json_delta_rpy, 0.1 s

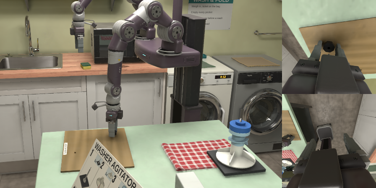R 459 -167 356, 0 0 -100, 0 -100 0, 94. L 374 267 27, 0 0 -100, 46 89 0, 47. Base. Camera 734 1714 761, -31 -89 -34, -95 32 2

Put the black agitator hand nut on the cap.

{"left": {"rotation": {"roll": -0.1, "pitch": 0.2, "yaw": 0.0}, "grip": 0.28}}
